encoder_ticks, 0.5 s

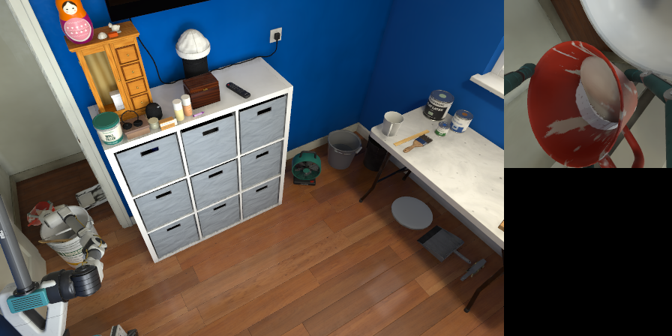R joints 82 -4 -44 49 -146 31 62, 951 245 499, 68 53 -51, -72 62 -32, 124, tips 0 -83 200, 56 31 205, -51 31 205. Torso joints 18. Base. Camera -619 -720 2292, 65 -17 -74, -26 -97 0
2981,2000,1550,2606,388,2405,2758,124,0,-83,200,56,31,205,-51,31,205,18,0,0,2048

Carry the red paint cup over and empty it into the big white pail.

2940,2021,1584,2597,616,2337,2657,110,0,-79,201,41,24,206,-39,23,206,18,0,0,2048
